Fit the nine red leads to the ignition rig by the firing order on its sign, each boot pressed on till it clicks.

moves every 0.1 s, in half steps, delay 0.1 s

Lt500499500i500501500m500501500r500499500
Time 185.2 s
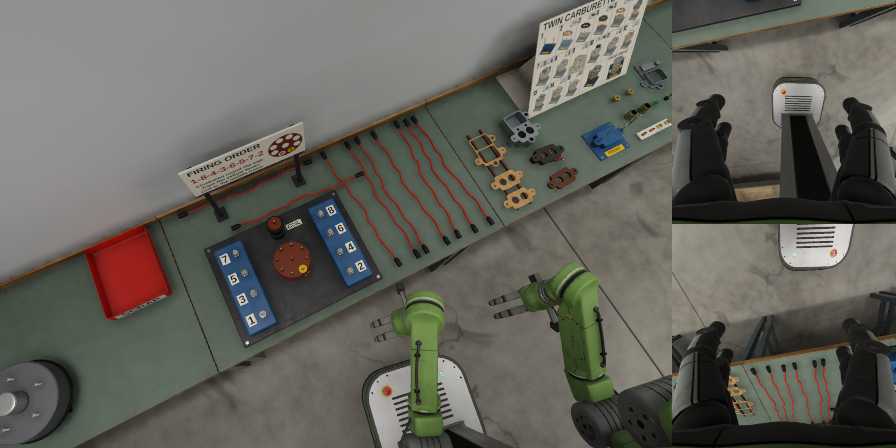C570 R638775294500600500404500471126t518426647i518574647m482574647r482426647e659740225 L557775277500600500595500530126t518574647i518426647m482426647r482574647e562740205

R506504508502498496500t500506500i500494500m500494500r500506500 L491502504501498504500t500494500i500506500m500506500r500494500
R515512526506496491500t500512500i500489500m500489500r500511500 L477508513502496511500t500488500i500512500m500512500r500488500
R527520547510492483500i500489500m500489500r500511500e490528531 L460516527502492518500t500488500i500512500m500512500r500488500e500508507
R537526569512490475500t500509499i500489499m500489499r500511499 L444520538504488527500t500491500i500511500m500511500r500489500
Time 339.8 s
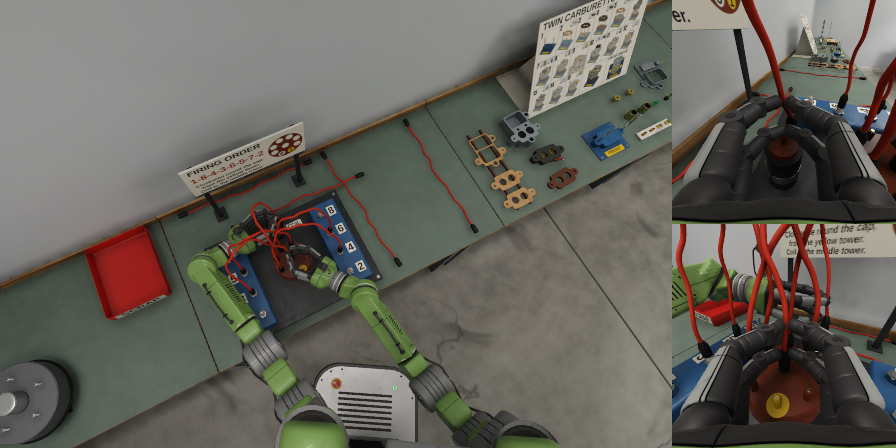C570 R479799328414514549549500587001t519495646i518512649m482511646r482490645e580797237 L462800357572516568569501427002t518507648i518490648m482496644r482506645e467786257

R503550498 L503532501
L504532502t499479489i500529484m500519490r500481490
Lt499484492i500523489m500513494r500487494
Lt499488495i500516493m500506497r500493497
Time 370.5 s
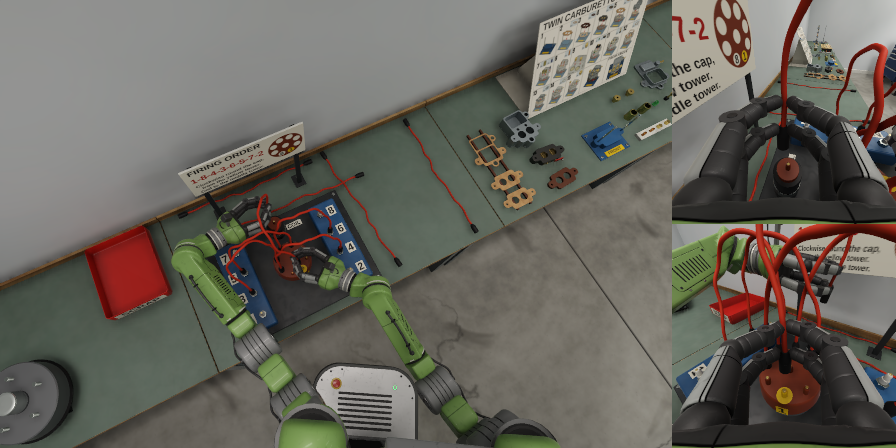C570 R483788324411519541542499591000t518495645i518508647m482513646r482489646e583793236 L459780359574516566567500425003t518510648i518490648m482488646r482511646e463778260

R482510520501510502500 L516546502
R486504512501508502500 L512530499501498502500
R493504507501506502500 L508518497
L505508497
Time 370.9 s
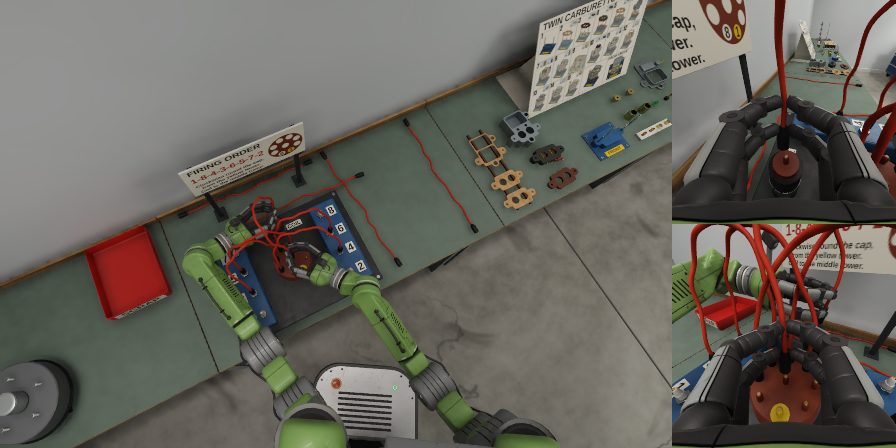C570 R479790328414518547548500588000t518495645i518508647m482513646r482489646e580792238 L462789359572517567568500427003t518510648i518490648m482488646r482511646e466783258

R500498500
hold
R501498497
hold
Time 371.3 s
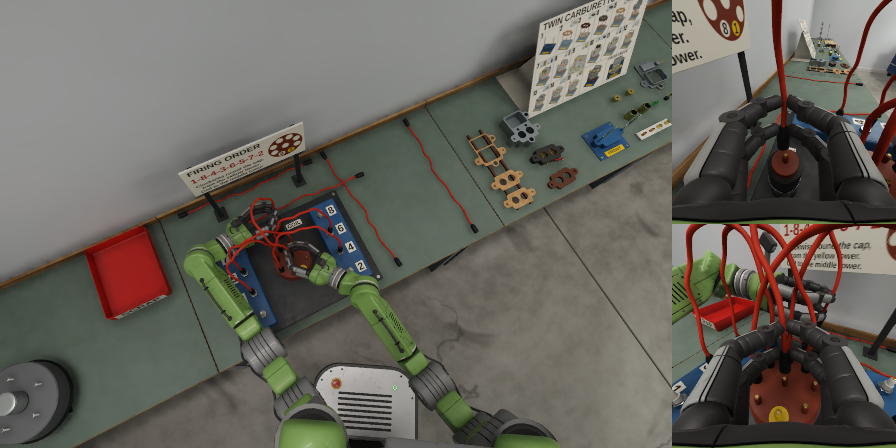C570 R478790328414517548549500587000t518495645i518508647m482513646r482489646e579792238 L462790359572517567568501427003t518510648i518490648m482488646r482511646e467784258

hold
hold
hold
R504498499 L504498499
R506498498 L506498498
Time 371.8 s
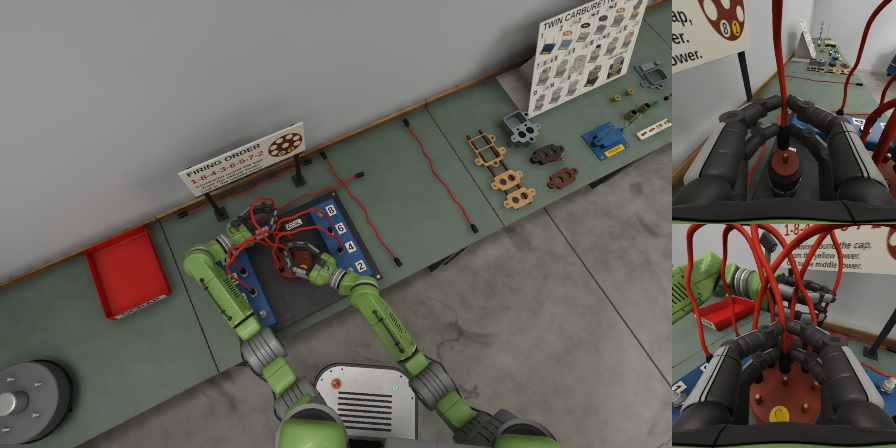C570 R478790328414517548549500587000t518495645i518508647m482513646r482489646e579792238 L462790359572517567568501427003t518510648i518490648m482488646r482511646e467784258

hold
R503498498
hold
hold
R501510497 L502508496500498500500
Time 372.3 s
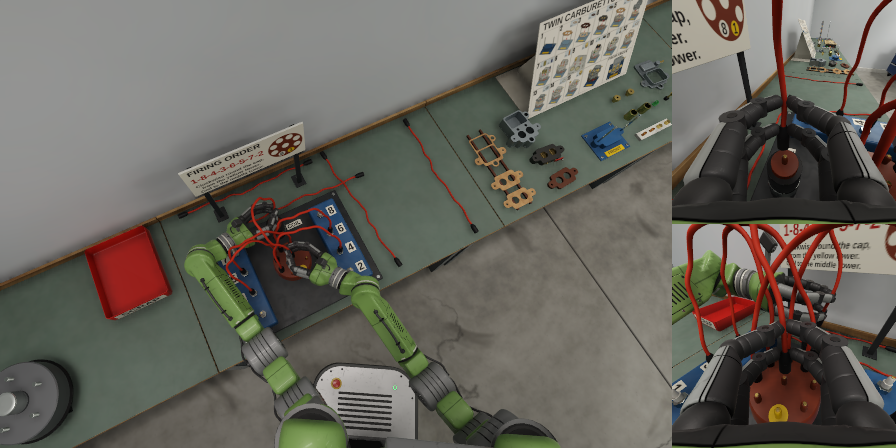C570 R479790328414517548549500587000t518495645i518508647m482513646r482489646e580793238 L463790359572517567568501427003t518510648i518490648m482488646r482511646e467784258

R499520498 L504518495
R499522498 L505522494
R501520497 L504520495498500501500
R502518496 L502518496
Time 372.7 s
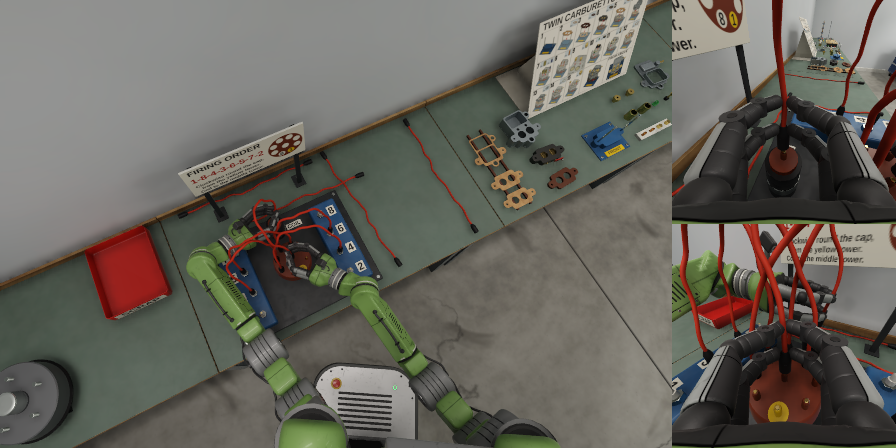C570 R479794328414517548549500587000t518495645i518508647m482513646r482489646e580794238 L463794359572517568569500427003t518510648i518490648m482488646r482511646e468785257

R502516496 L501516497
R503514498 L499514496
R503514498 L498516494
R503516498 L498516494
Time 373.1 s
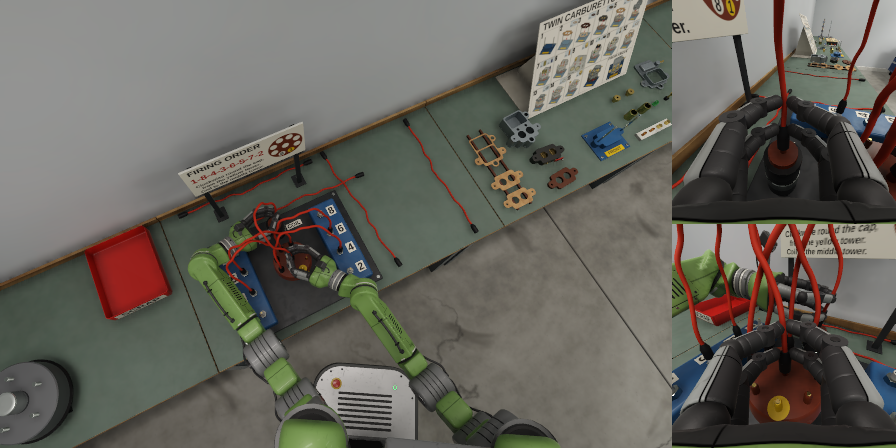C570 R479797328414517548549500587000t518495645i518508647m482513646r482489646e580795237 L463797358572517568569500427003t518510648i518490648m482488646r482511646e468786257

R502516499 L499514496
hold
hold
hold
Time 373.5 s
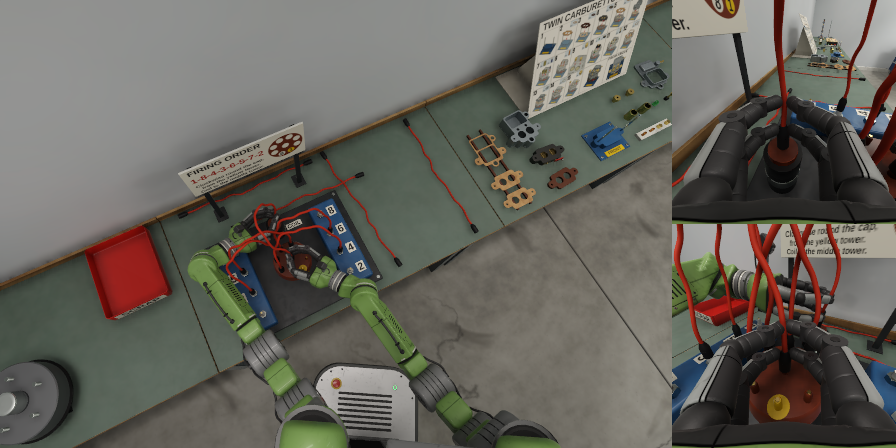C570 R479798328414516548549500587000t518495645i518508647m482513646r482489646e580795237 L462798358572517568569501427003t518510648i518490648m482488646r482511646e467786257

R503524498t501529480i500455464m500458470r500542470 L499522496t500465476i500547462m500543469r500458470
R503538498t501533475i500450456m500453463r500547462 L499532496t501461471i500552454m500548461r500453462
R502540499t501534475i500450455m500452462r500547461 L501540494t501460470i500552452m500548460r500453461
R502546499m500452461r500547461 L502546496r500453461
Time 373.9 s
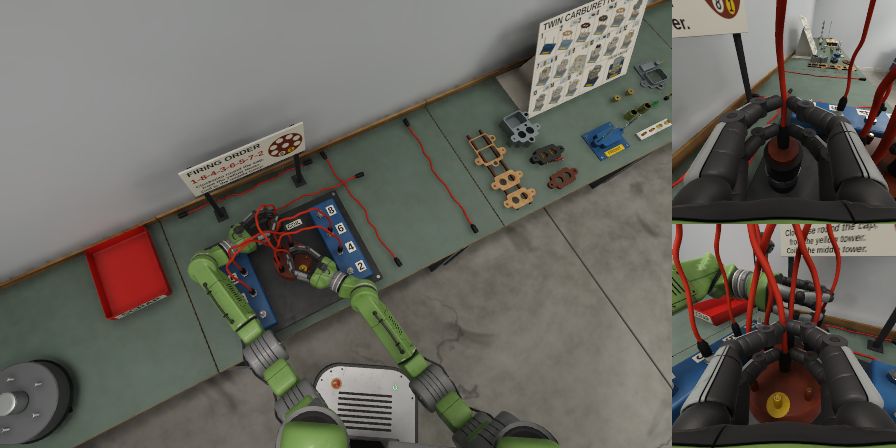C570 R479799328414515549549500587000t518497644i518507647m482513646r482489646e580796237 L462799358572516568569502427003t518509647i518490648m482488646r482511646e467786257

R502548499 L501546497
R503544501i500450455 L502542499i500553453r500454462
L503540501493500500500
hold
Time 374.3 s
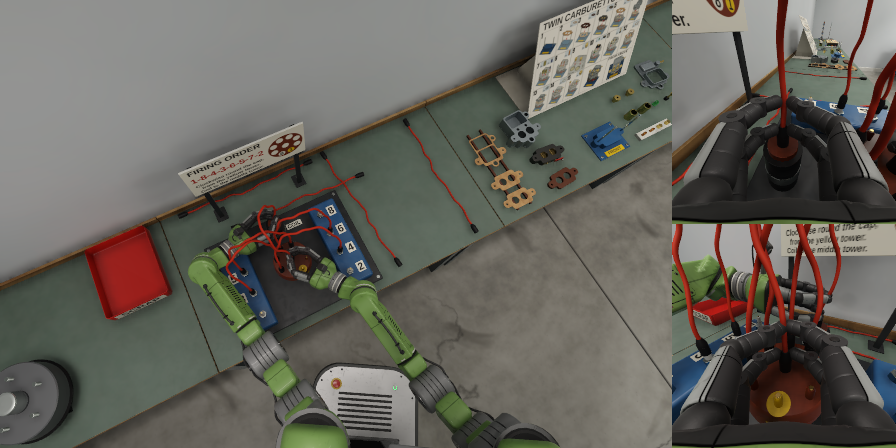C570 R479800328414514549549499587000t518497644i518507647m482513646r482489646e580797237 L462800357571515568569502428003t518509647i518490648m482488646r482510645e467787257

hold
R504524499 L503524501
R504508499 L503508501
R504500499 L504500502
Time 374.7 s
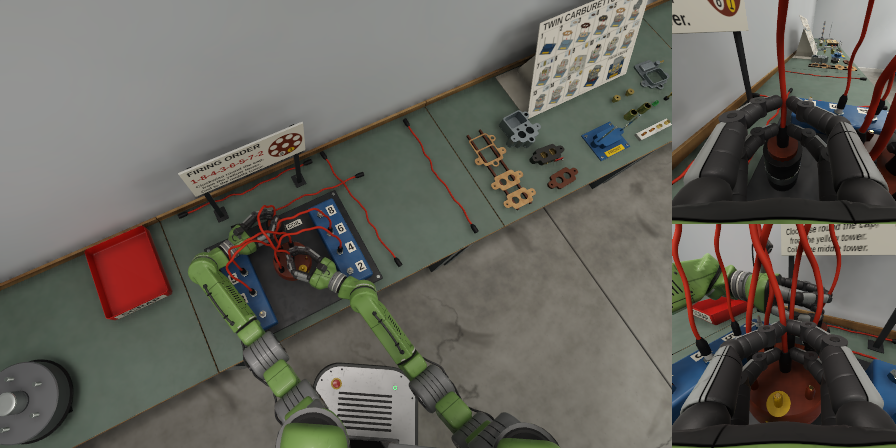C570 R479800328414515549549499587000t518497644i518507647m482513646r482490646e580797237 L462800357571516568569501428003t518509647i518490648m482488646r482510645e467787256

R503494498 L503496501
R505494497 L503494498
R505494497 L503494498
hold
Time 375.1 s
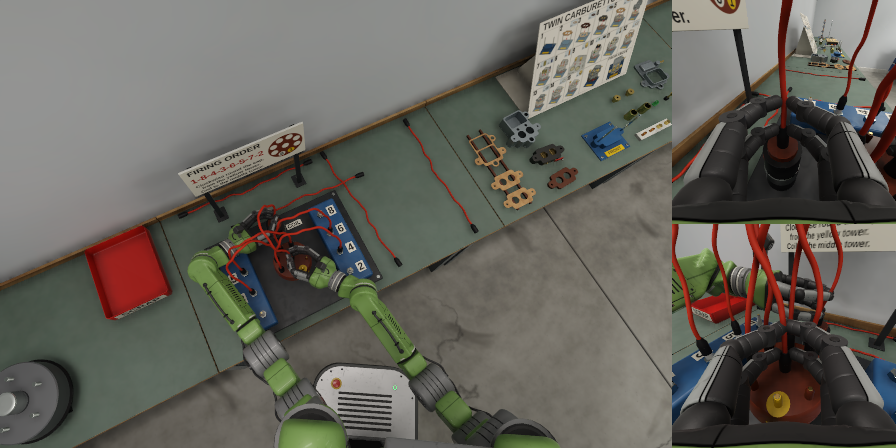C570 R478800328414517548549500587000t518497644i518507647m482512646r482489646e580796237 L462799358572517568569499427003t518509647i518490648m482488646r482510645e467787256

hold
Rt500529479i500453460m500456466r500543466 Lt500464475i500549459m500545466r500457468
R505496497t500513491i500472481m500472484r500526484 L503496498t500480488i500530480m500528484r500474485
Rt500492500i500500497m500497498r500502498 L503498498t500502497i500502495m500503497r500499498
R505498497t500485502i500512500m500506501r500492501 Lt500510499i500491498m500493500r500508501
R507498495t501485503i500514501m500507501r500491501 L499498496t501511500i500489499m500492500r500509501
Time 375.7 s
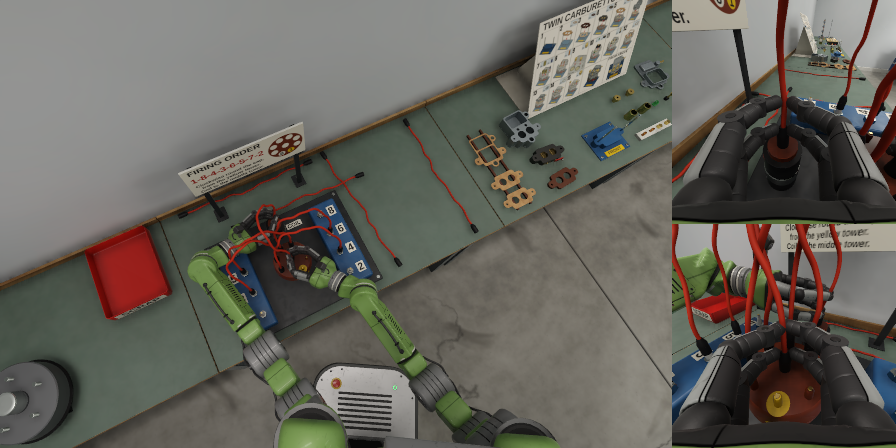C570 R479800328414517548549500587000t518494644i518507646m482513646r482488646e580796237 L462799357571517568569500427004t518510646i518490647m482487646r482511645e468787256

R508500494m500507501r500492501 L496498491t501511501i500488501m500493501r500509502
R512498492t500497500i500505500m500504500r500496500 L489500483t500503501i500495501m500497501r500504501
R518496488m500501500r500499500 L480496477
R529494483t500501500i500499500m500499500r500501500 L470488470t500498500i500502500m500501500r500499500
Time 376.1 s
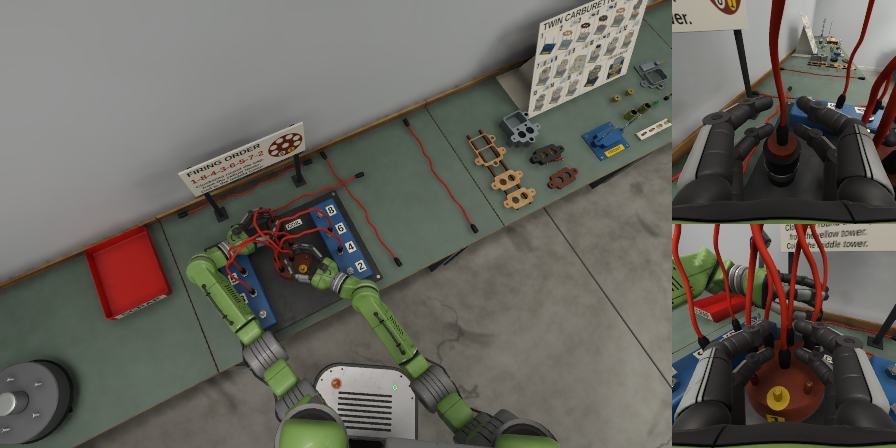C570 R480800327414517548549500587024t519480647i518520647m482520647r482480647e581796236 L461799356571517568569500427026t519521646i518479646m482480647r482520647e467787255

R539488479 L464480462
R545478474 L462468458i500501500
R549476472 L463454460
R545476474 L469438465
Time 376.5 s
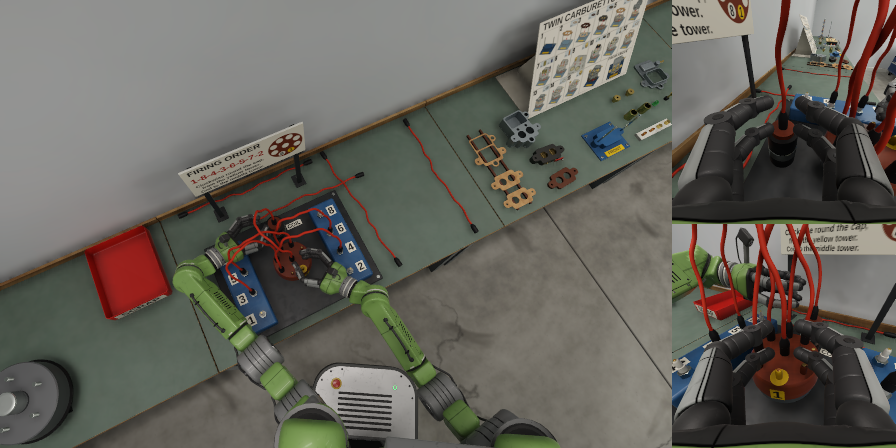C570 R488797323414517548549500587023t519481647i518519647m482519647r482480647e587797230 L452795349571518568569500428022t519519646i518481646m482481647r482519647e464786252

R539476476 L476422475
R529480483 L487410485
R519488489 L495398493
R510494493 L501396497
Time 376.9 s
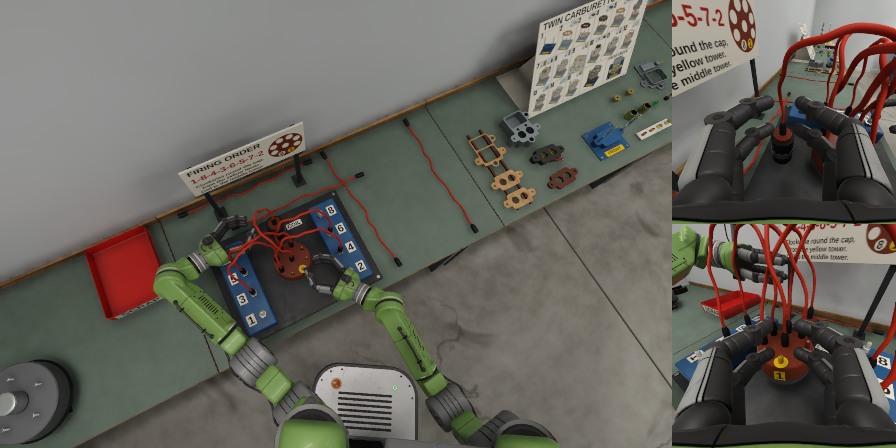C570 R496792318414517548549500587022t519481647i518519647m482519647r482481647e592797224 L447779343571518568569500428022t519519646i518481646m482481647r482519647e460780251

L502390499
R502498499 L503392498
R502498499 L506392498
L515404497
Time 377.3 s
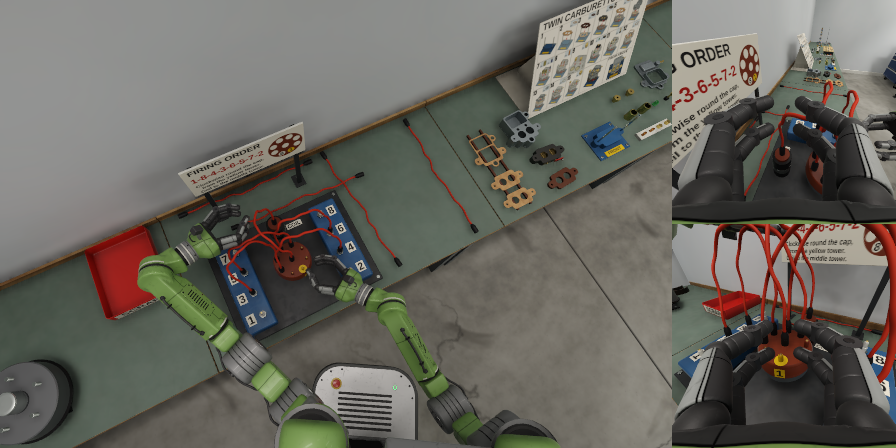C570 R497792317414517548549500587022t519481647i518519647m482519647r482481647e592797224 L447755343571518568569500428022t519519646i518481646m482481647r482519647e457771254

L527418496
L548440496500500500500
L569458494498502501500
L589476493498502504500
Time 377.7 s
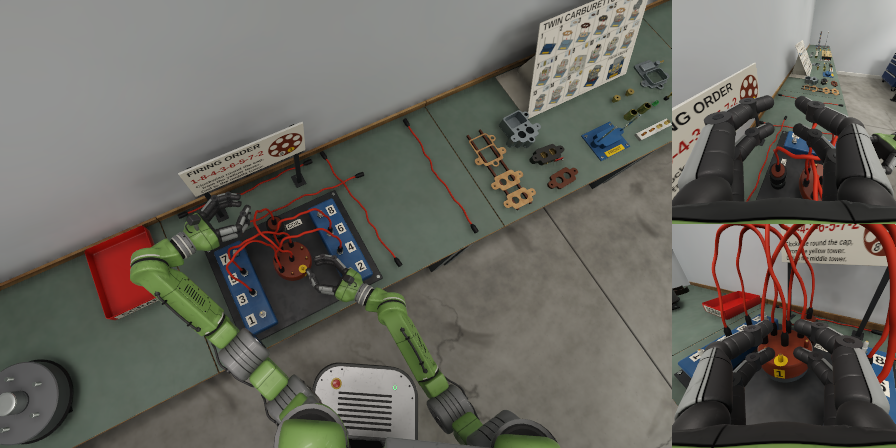C570 R497792318414517548549500587022t519481647i518519647m482519647r482481647e592797224 L452738343571518568569500428022t519519646i518481646m482481647r482519647e458764255

L601490492
L605496491498500501500
L608498492497502502500
L608498492
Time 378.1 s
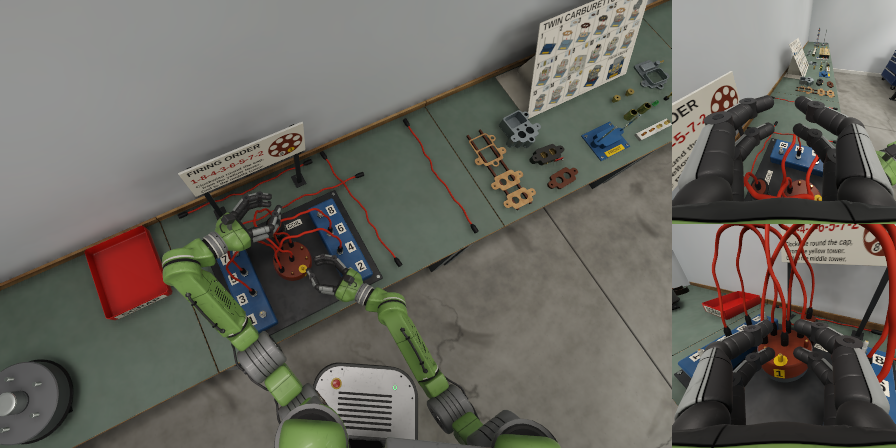C570 R497792318414517548549500587022t519481647i518519647m482519647r482481647e592797224 L473735342571521567569500427022t519519646i518481646m482481647r482519647e469769254

L608498492498502504500
L607498490
L604498490497502502500
L593498490
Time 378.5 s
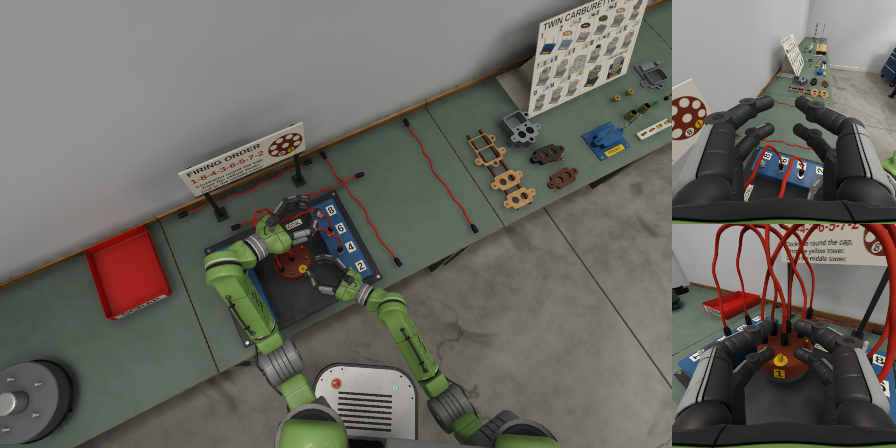C570 R497792318414517548549500587022t519481647i518519647m482519647r482481647e592797224 L497735340571524566568500427022t519519646i518481646m482481647r482519647e481774251

L578498493498502501500
L554498494
L534500496499500503500
L518500498
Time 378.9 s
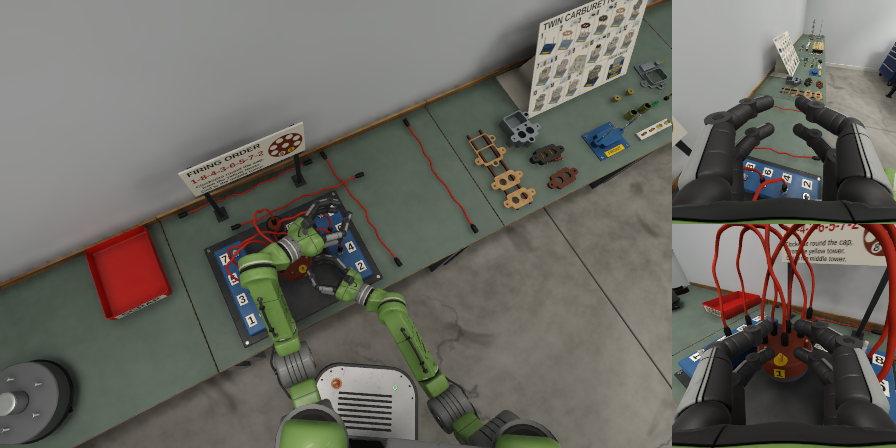C570 R497792317414517548549500587022t519481647i518519647m482519647r482481647e592797224 L514735339571525565568499426022t519519646i518481646m482481647r482519647e488776250

L508498497
hold
hold
B500501499
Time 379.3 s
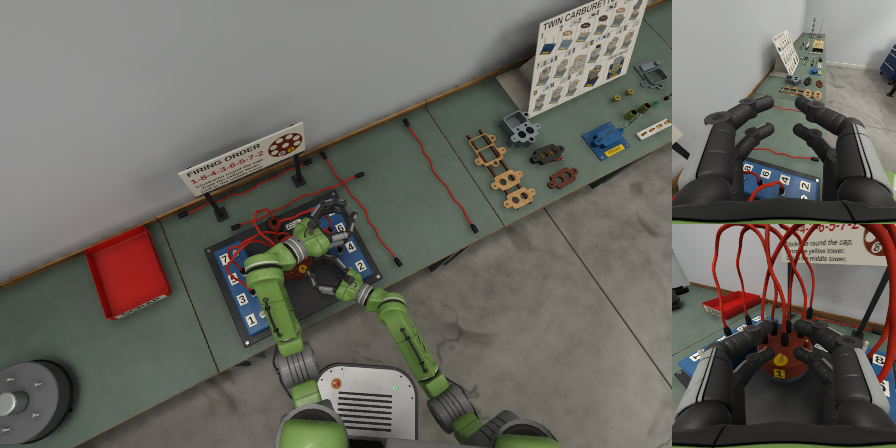C570 R497792318414517548549500587022t519481647i518519647m482519647r482481647e592797224 L516735339571526566568500427022t519519646i518481646m482481647r482519647e489776250

B496506492
B490515479
B484526464
B478536452
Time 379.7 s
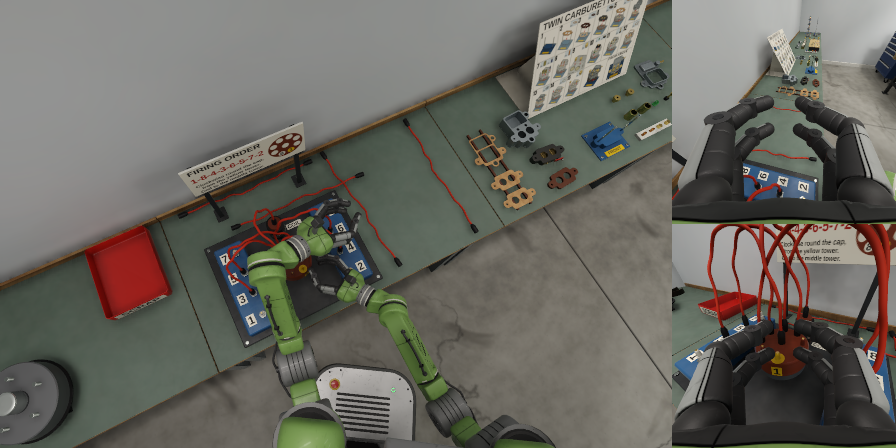C570 R499792318416517552553500585022t519481647i518519647m482519647r482481647e590797221 L519735339574527562565500424022t519519646i518481646m482481647r482519647e488776250

B473543442
B470549434
B469552429
B470552429
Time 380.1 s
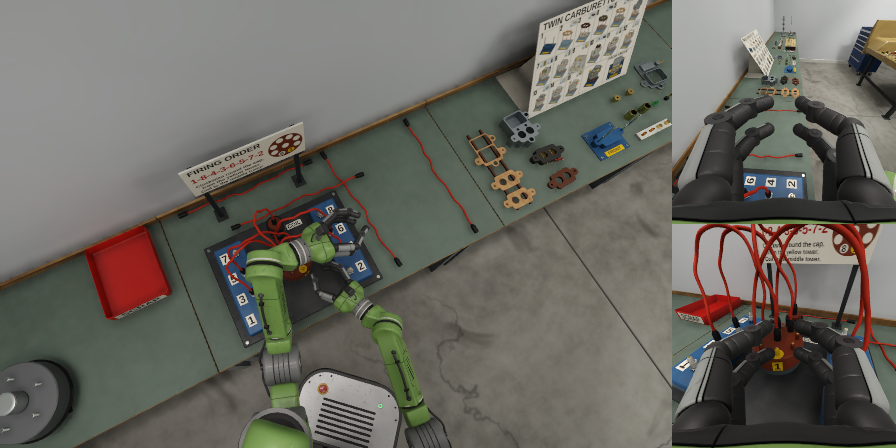C570 R501791314427517566567500574022t519481647i518519647m482519647r482481647e575797204 L524734330584526548549500413022t519519646i518481646m482481647r482519647e479776250

B471550432
B473546437
B477539446
B482531458
